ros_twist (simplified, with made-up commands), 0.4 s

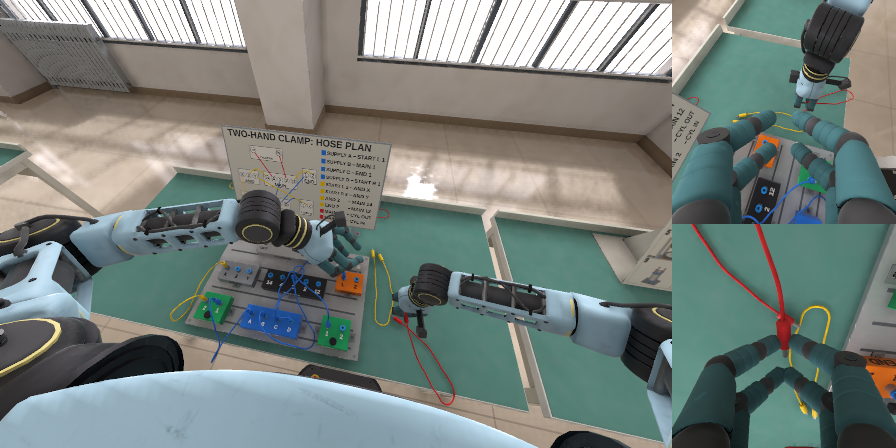R 350 -151 92, 6 1 -100, -12 99 0, 5, tips 18 -10 130, 19 11 130, -19 5 130, -19 -5 130. L 364 26 326, 19 -69 -70, -96 -26 0, 13, tips 18 15 131, 19 -15 131, -19 -15 131, -19 15 131. Base. Camera 125 15 767, 58 11 -81, 18 -98 0

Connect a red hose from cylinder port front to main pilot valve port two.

right_twist: {linear: {x: 0.107, y: -0.078, z: 0.042}, angular: {x: 0.11, y: 0.31, z: -1.38}}
right_gripper: {position: 0.000}
right_thumb: {thumb_x: 0.000, thumb_y: 0.000, thumb_z: 0.000}
right_index: {index_x: 0.000, index_y: 0.000, index_z: 0.000}
right_middle: {middle_x: 0.000, middle_y: 0.000, middle_z: 0.000}
right_ring: {ring_x: 0.000, ring_y: 0.000, ring_z: 0.000}
left_twist: {linear: {x: 0.037, y: -0.148, z: -0.138}, angular: {x: -0.23, y: -0.09, z: 0.32}}
left_gripper: {position: 0.013}
left_thumb: {thumb_x: 0.000, thumb_y: 0.011, thumb_z: 0.005}
left_index: {index_x: 0.000, index_y: -0.019, index_z: 0.007}
left_middle: {middle_x: 0.000, middle_y: -0.019, middle_z: 0.007}
left_ring: {ring_x: 0.000, ring_y: 0.021, ring_z: 0.010}
cmd_vel: {linear: {x: 0.000, y: 0.000}, angular: {z: 0.000}}
